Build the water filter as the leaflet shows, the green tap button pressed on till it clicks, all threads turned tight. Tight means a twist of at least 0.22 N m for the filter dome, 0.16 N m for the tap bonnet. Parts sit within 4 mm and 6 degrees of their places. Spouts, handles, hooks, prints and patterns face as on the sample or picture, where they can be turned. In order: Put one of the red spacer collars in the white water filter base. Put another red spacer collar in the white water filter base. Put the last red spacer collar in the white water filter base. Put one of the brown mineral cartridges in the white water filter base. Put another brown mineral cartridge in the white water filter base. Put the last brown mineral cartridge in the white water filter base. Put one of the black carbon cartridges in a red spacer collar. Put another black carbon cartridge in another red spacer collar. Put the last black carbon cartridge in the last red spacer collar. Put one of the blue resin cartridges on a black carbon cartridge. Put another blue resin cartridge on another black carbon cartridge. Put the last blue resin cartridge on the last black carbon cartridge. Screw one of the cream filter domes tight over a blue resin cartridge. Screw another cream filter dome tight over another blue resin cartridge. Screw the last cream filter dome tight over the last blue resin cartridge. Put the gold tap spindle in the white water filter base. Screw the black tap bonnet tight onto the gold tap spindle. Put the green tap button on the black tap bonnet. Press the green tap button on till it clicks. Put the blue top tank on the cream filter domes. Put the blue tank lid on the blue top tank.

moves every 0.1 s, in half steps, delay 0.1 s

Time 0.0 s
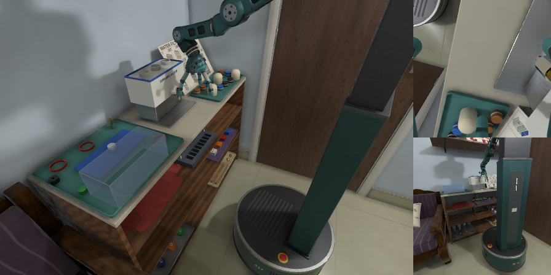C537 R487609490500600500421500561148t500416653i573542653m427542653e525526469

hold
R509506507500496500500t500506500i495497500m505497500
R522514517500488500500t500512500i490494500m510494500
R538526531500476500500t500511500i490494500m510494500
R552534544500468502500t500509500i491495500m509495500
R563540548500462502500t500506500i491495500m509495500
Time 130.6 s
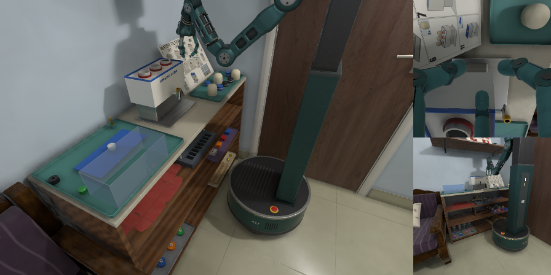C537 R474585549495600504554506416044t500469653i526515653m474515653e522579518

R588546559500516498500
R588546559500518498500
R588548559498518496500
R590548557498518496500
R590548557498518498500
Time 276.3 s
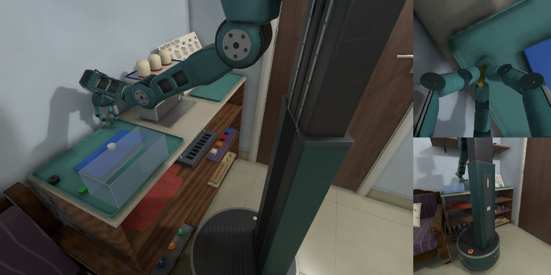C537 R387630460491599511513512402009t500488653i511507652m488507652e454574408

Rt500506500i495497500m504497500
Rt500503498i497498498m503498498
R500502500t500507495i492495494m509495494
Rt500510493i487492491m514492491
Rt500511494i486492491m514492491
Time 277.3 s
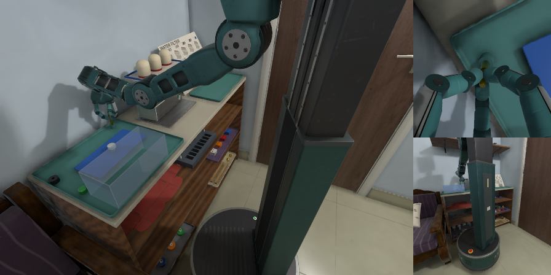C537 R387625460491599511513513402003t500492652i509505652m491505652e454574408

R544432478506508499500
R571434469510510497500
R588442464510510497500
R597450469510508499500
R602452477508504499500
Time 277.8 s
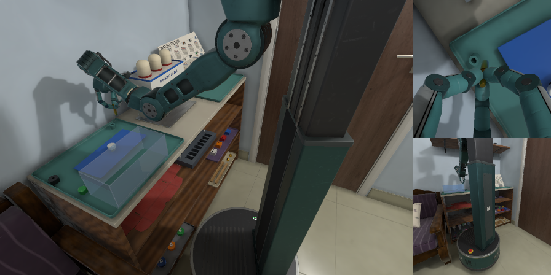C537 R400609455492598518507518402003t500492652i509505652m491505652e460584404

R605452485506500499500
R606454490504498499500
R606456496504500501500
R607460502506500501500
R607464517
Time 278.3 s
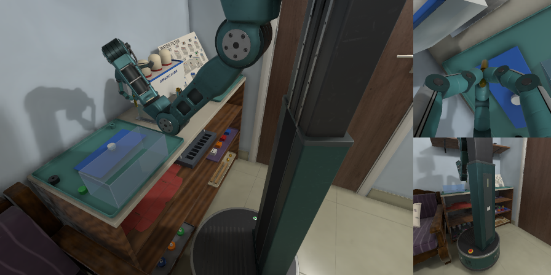C537 R427597451490597524506524403003t500492652i509505652m491505652e472595401

R602470539
R589478565498500498500
R571488586494500499500
R557490598492500497500
R548490605490498497500
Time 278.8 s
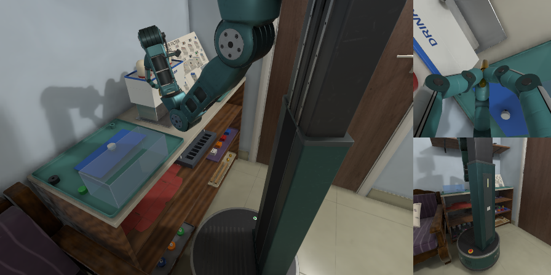C537 R451590463490597524506524403003t500492652i509505652m491505652e481597412

R544490605488500498500
R542492604488502500500
R533498584490502499500
R522508558494500499500
R510512531498500500500
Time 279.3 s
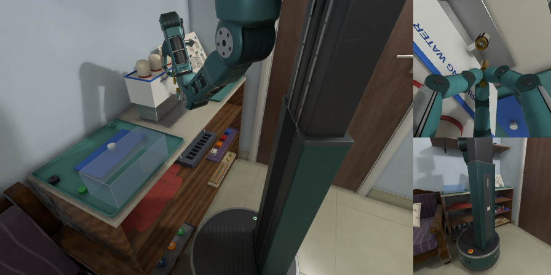C537 R462588488492599513506513401002t500492652i509505652m491505652e488587431

hold
hold
hold
hold
R499514504494500497500
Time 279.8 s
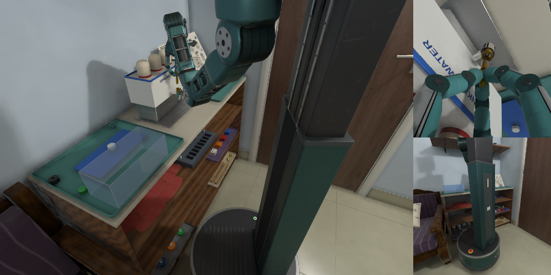C537 R464590492492599512506512401002t500492652i509505652m491505652e489587433

R497526506489500493500
R499526504491500493500
R500518500
R500512498
R500512500
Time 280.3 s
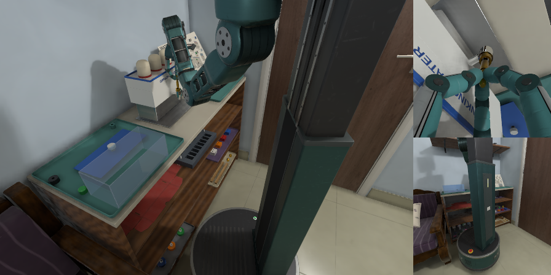C537 R463595493496600506507506400002t500492652i509505652m491505652e489587433

R500516500
R500520500
R500522500
R500524500
R500520498
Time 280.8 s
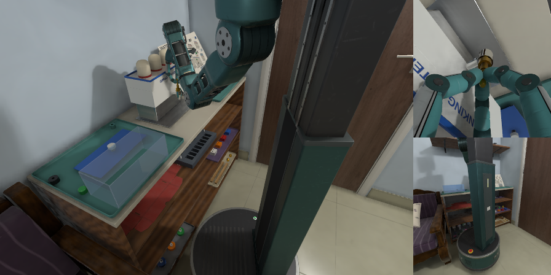C537 R463599493495600506507506400002t500492652i509505652m491505652e490589431

R500514500
R500508500
hold
hold
R500500500
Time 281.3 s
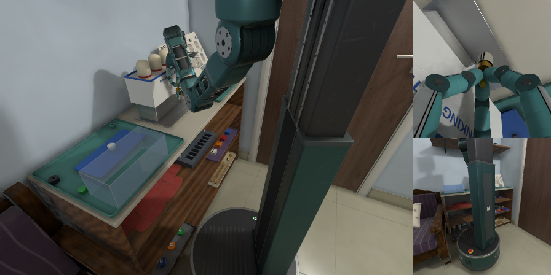C537 R463603493495600506506506400002t500492652i509505652m491505652e491591429

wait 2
Rt500505498i493496496m507497496
Rt500499500i499500500m501500500
Ri501500500m499500500
Rt500499500i501501500m499501500
Rt500498499i502501499m498501499
Rt500497499i502501499m498501499
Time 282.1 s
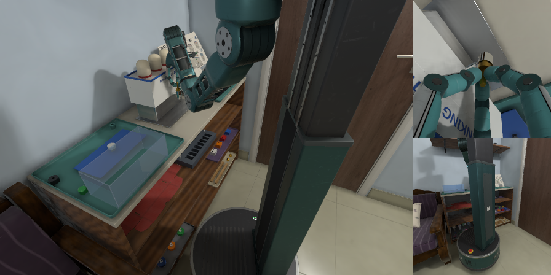C537 R463603493495600506506506400006t500490653i510506653m489506653e491591429

Rt500491500i507504500m493504500
Rt500489501i508505501m492504501
hold
hold
hold
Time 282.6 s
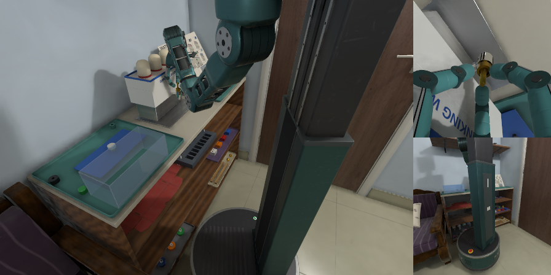C537 R463603493495600506506506400025t500479653i518510653m482511653e491591429

hold
R500490500
R500472500
R498456486500498502500
R495450464502494502500
R492464435504490501500
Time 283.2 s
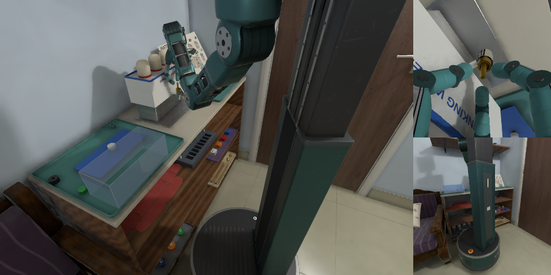C537 R463598492495600506507507400028t500478653i519511653m481511653e490589431

R486492409504486503500
R479518396504482503500
R472530393504480503500
R464530396504482503500
R457528401502482502500
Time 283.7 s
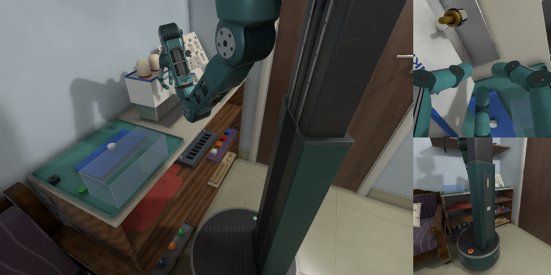C537 R459596470491599510520512403028t500478653i519511653m481511653e489597419

R448526406500480500500
R440524411500480500500
R432520414500480500500
R427518419498480500500
R421520421498478500500
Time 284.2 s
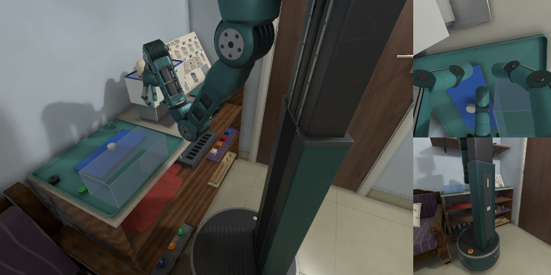C537 R444603445488599511536514408028t500478653i519511653m481511653e487604402

R418520426498476498500
R418520428498476498500
R416520430496476499500
R416522430496476499500
R415522432498474498500
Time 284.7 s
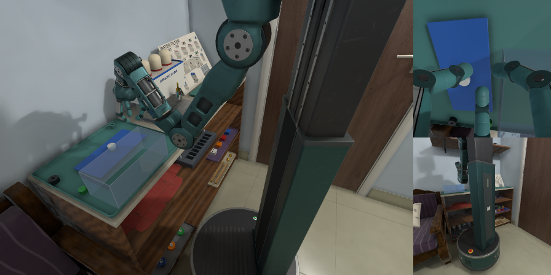C537 R423608425489599506555512417028t500478653i519511653m481511653e480603392

R415522432498474498500
R415522432498474498500
R415522432498476498500
R414522430498476498500
R414522430498476498500
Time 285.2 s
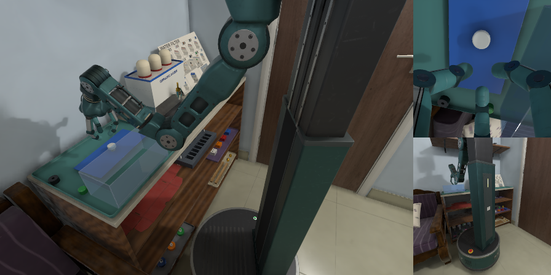C537 R401614407491600502573508432028t500478653i519511653m481511653e471598386

R414522430500476498500
R415520432500476498500
R415520432498476500500
R417522434498476500500
R419526436500476498500
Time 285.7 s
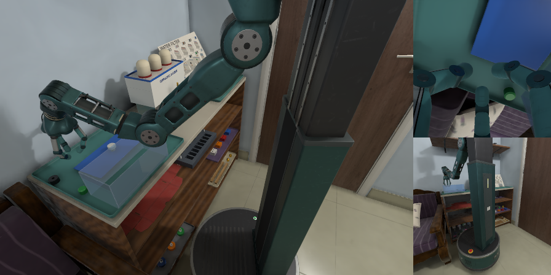C537 R378620389494600499586505449028t500478653i519511653m481511653e458588379

R435526448500480498500
R455526467500488500500
R478520485498494502500
R491508495
hold
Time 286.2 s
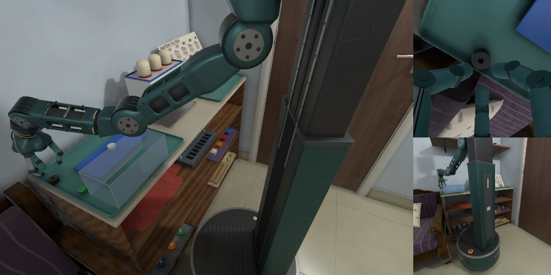C537 R364627377496600498593503462028t500478653i519511653m481511653e449575374

hold
hold
R499520504
R497536508
R499542506
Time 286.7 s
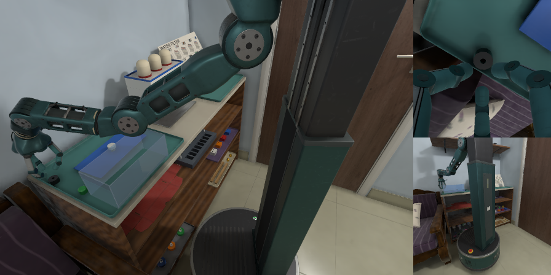C537 R364628377495600498593504463028t500478653i519511653m481511653e449575375

R498534502
R500526500
R500514500
R500506500
hold
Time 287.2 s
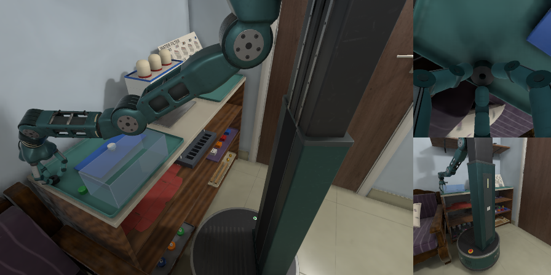C537 R363636378495600498593504463028t500478653i519511653m481511653e448575375

R505502505
R509500511
R515500520
R519500526
R522500527
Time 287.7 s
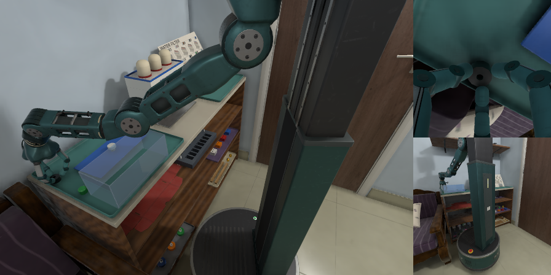C537 R365636380495600498593504463028t500478653i519511653m480511653e450578376

R522500527
R517500522
R512500515
R507502507
hold
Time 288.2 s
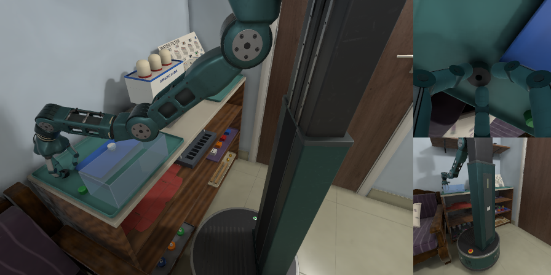C537 R370636386495600498593504463028t500478653i519511653m480511653e455584379

hold
hold
R500484500t500498500i502501500m499501500
R500468500500504500500t500493499i505503499m495503499
R498468500500518502500i505503500
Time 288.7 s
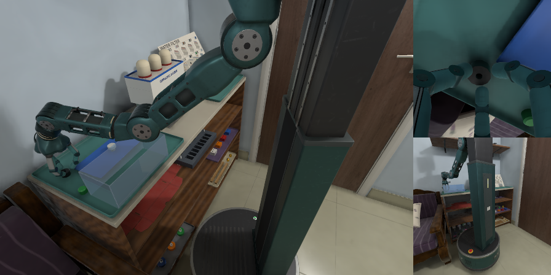C537 R370634386495600498593504462030t500477653i520512653m480512653e455584379

R498482498498530502500t500496500m496502500
R500492498498536502500i502501500
R500496498498538502500
R500498498498540502500
R498498498498540502500
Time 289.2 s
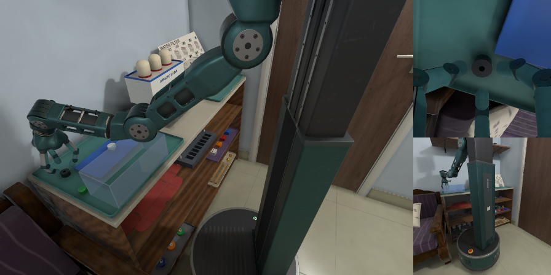C537 R370631386492600498578505438040t500471653i524514652m475514652e454582377

R498498498500540502500
R498498498500538502500
R500500498498536502500
R498498498498534502500
R500500500500522502500
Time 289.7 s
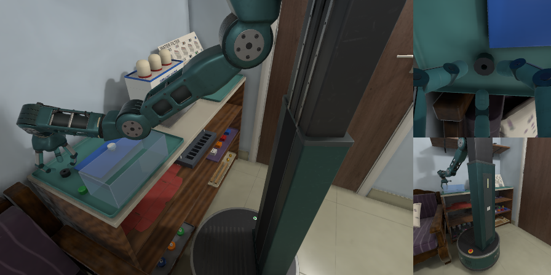C537 R369631386490599500552505415040t500471653i525514652m475514652e451578374

hold
hold
hold
R502510498500498498500
R501522496
R501530496
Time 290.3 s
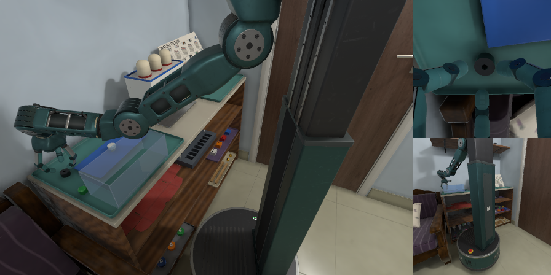C537 R369631386490599501546506412040t500471653i525514652m475514652e449576374

R500532498
R500528500
R500520502
R500512502
hold
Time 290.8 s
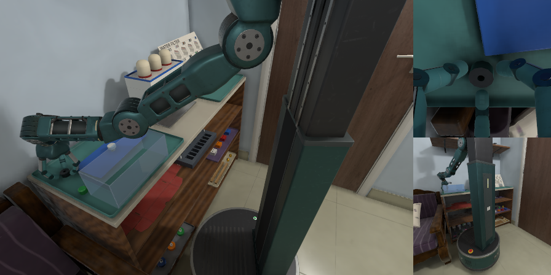C537 R370638385490600501547505412040t500471653i525514652m475514652e449576373

hold
hold
Rt500505500i496498500m504497500
hold
Rt500505500i496498500m504497500
Rt500505500i496498500m505497500
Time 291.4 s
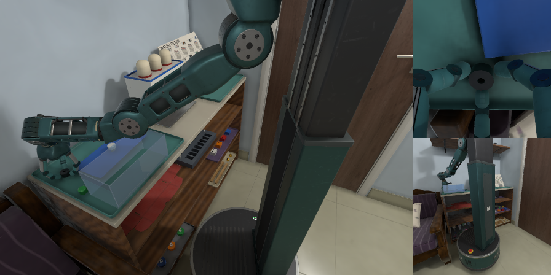C537 R369639385490599501547505412033t500476653i522513652m479512653e449576373

Rt500505500i496498500
Rt500500499i496498500m500500499
Rt500504498i495497498m506497497
Rt500509496i491495495m511494494
Ri491495495
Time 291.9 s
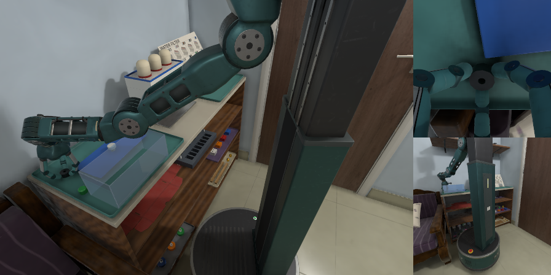C537 R370639385490599501547505412028t500478652i519511653m480511652e449576373

Rm510494496
R500488500
R500470500
R509450507
R527436523500502500500
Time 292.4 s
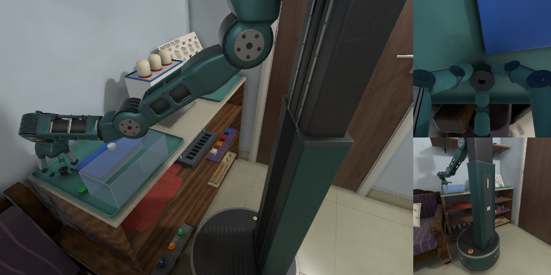C537 R370635386490599501547506412027t500478652i519511652m481511652e449576373

R549436540500508502500
R570448558500510502500t500509496i489494495m512493495
R581460566502512502500t500510496i488493494m513492494
R584466570502512502500t500511496i487493494
R584470572502512502500
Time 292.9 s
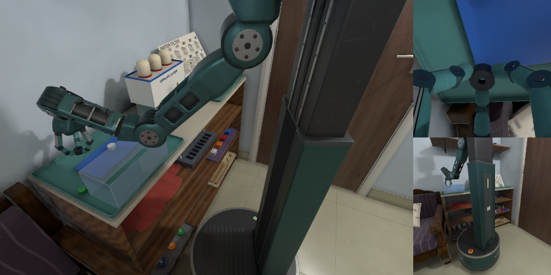C537 R385621398487599503540507409027t500479652i519511652m481511652e459589379

R586470574504514499500
R586468572504514499500t500511495m514492493
R584468570502512502500
R584470570502512502500
R586470570504514501500
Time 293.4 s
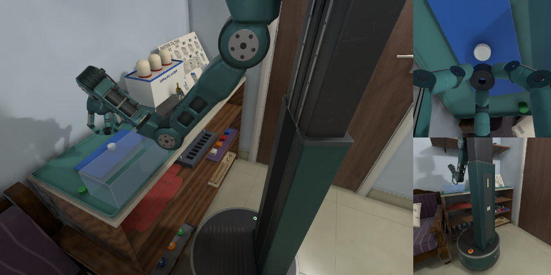C537 R407612416485599506529510405026t500479652i519511652m481511652e471598386

R588472569504514501500
R589474567502514502500
R587476567502514500500
R586478570504512499500
R584480574504510499500
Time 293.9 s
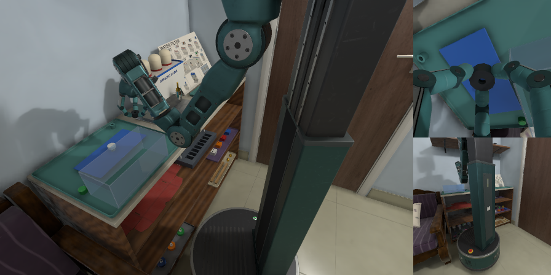C537 R430605434484598510517513402026t500479652i519511652m481511652e480602394

R580480576502508502500t500509496i489494495m511493495
R575478581t500507497i491495496m509494496
R569476586m509494496
R562474591m509494496
R555472596499502496500m509494496
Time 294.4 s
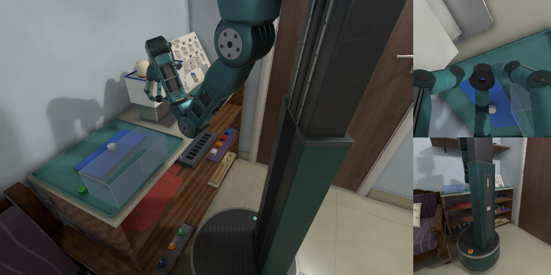C537 R450600456484598512513514402027t500479652i519511652m481511652e487602406

R545468599498502496500
R535462600493504495500
R527460601493504495500
R521462600493506495500t500508497m510493496
R517474583493506495500t500509496i489494495m511493495
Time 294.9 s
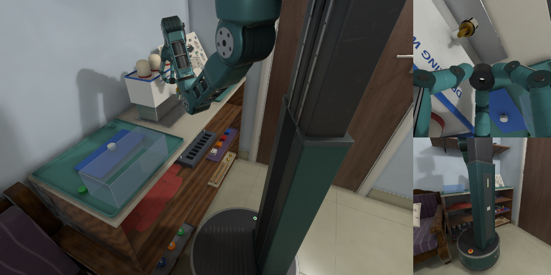C537 R461591482488599507510509401027t500479652i519511652m481511652e489591427

R510488559496506497500t500510496i488493494m513492494
R504500534t500511495m513491493
Rt500507497i492495496m509494496
Rm509494496
Rm509494496
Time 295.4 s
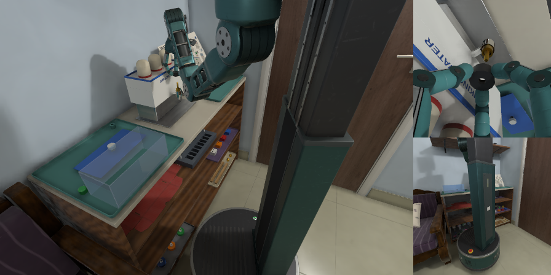C537 R463589493490599504507505400027t500479652i519511652m481511652e489583436

Rm509494496
R500508500
R502522500
R502532500
R502536498
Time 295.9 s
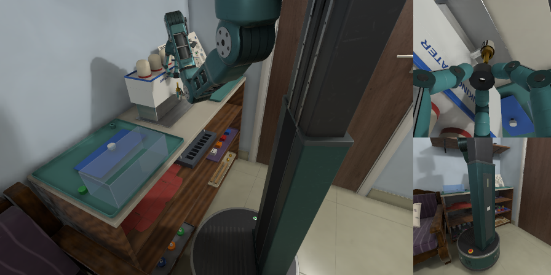C537 R463592493490599505507506400027t500479652i519511652m481511652e490585435

R502534500
R502532500
R502524500
R500516500
R500510500
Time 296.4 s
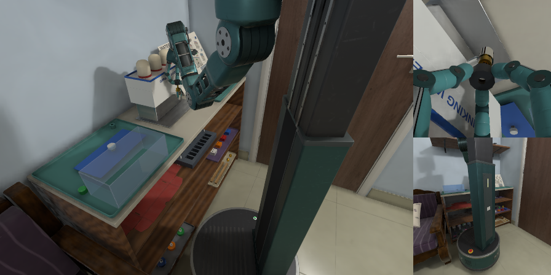C537 R463599493490599505507506400027t500479652i519511652m481511652e492589431

R500508500
R500506498
R500506498m509493496
R500506500m509493496
Rm509493496
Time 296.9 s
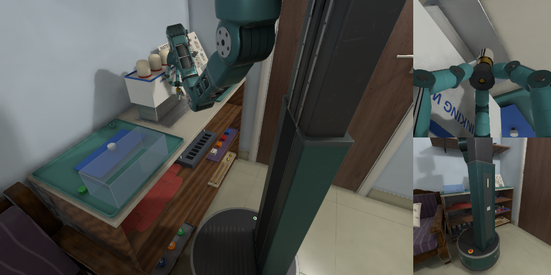C537 R463601493490599505507506400027t500479652i519511652m481511652e492591430

R500500500m509493495
Rm509493495
Rm509493495
R500502500m509493496
R500508498m509493496
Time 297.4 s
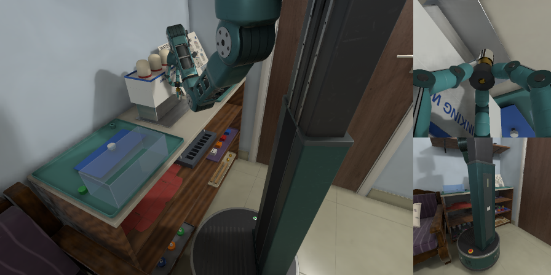C537 R463602493490599505507506400027t500479652i519511652m481511652e493591430

R500512498m509493496
R500512498m509493496
R500512500m509493496
R500510500m509493496
R500508500m509493496
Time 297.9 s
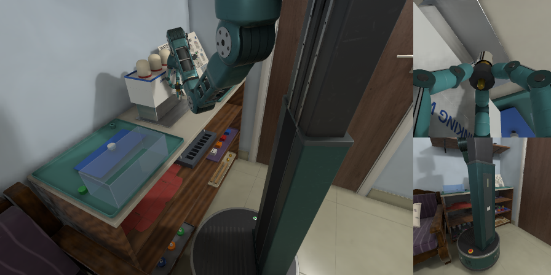C537 R463605492490599505507506400027t500479652i519511652m481511652e493592429

R500508500m509493495
R500508500m509493495
R500506500m509493495
R500504500m509493496
R500502500t500508497i490494496m509493496
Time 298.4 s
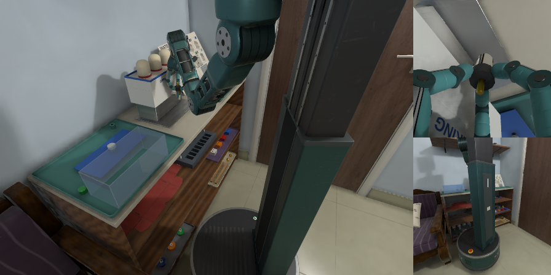C537 R463606493490599505507506400027t500479652i519511652m481511652e494593428

Rt500507497i491495496m509493496
Rm509493496
Rm509493496
Rt500504499i496497498m505496498
Rt500501500i499500500m501500500
Rt500499500i501500500m499500500
Rt500498500i501501500m499501500
Rt500498500i502501500m498501500
Rt500497500i502501500m498501500
Rt500492500i508504500m493504500
Rt500490500i509505500m491505500
